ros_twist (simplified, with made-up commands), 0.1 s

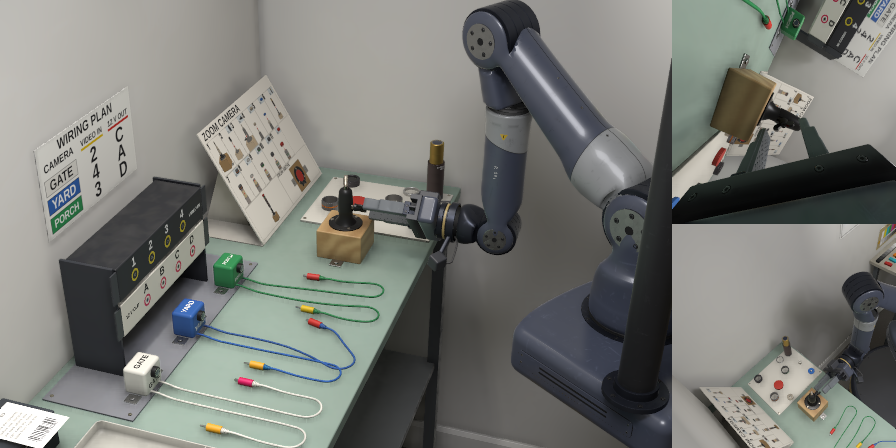R 521 150 87, 82 57 0, -40 57 72, 44. Camera -671 1115 912, 70 -52 -49, -60 -80 0

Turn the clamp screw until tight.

twist: {linear: {x: 0.029, y: 0.027, z: 0.001}, angular: {x: 0.00, y: 0.00, z: 0.00}}
gripper: {position: 0.044}
